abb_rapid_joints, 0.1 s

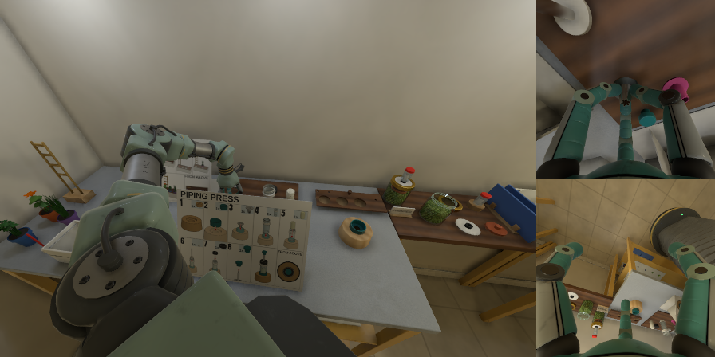R joints 105 -12 86 96 34 119 -68, 450 -434 346, 0 2 -100, -55 84 2, 129, tips 0 -73 147, 63 36 147, -63 36 147. L joints 89 74 -123 73 -97 67 -74, 403 609 48, 0 -1 -100, 63 -78 1, 15, tips 0 15 146, 13 -8 146, -14 -8 146. Torso joints 488. Base. Head 44 40. Camera 88 62 673, 54 54 -65, 70 -71 0
T_ROB_R: MoveAbsJ [105.4,-12.0,86.4,95.6,34.4,118.9,-68.2], vmax, fine, tool0;
T_ROB_R: g_MoveTo 128.9;
T_ROB_R: Set_thumb [0.0,-72.5,147.0];
T_ROB_R: Set_index [62.7,36.2,147.2];
T_ROB_R: Set_middle [-62.7,36.1,147.2];
T_ROB_L: MoveAbsJ [88.7,74.1,-123.3,72.8,-96.7,66.5,-74.1], vmax, fine, tool0;
T_ROB_L: g_MoveTo 15.2;
T_ROB_L: Set_thumb [0.0,15.0,146.0];
T_ROB_L: Set_index [13.2,-7.7,146.2];
T_ROB_L: Set_middle [-14.4,-8.1,146.1];
Set_torso [487.5];
Set_base [0.0,0.0,0.0];
Set_head [44.5,39.9];

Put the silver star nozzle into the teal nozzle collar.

T_ROB_R: MoveAbsJ [110.0,-12.0,92.7,92.2,29.3,123.8,-70.0], vmax, fine, tool0;
T_ROB_R: g_MoveTo 113.5;
T_ROB_R: Set_thumb [0.0,-65.4,146.5];
T_ROB_R: Set_index [54.0,31.3,146.7];
T_ROB_R: Set_middle [-53.9,31.3,146.7];
T_ROB_L: MoveAbsJ [95.8,75.3,-121.5,76.4,-97.2,77.0,-76.6], vmax, fine, tool0;
T_ROB_L: g_MoveTo 0.1;
T_ROB_L: Set_thumb [0.0,8.4,142.8];
T_ROB_L: Set_index [4.0,-2.4,141.4];
T_ROB_L: Set_middle [-5.6,-3.7,141.9];
Set_base [-0.1,0.1,0.0];
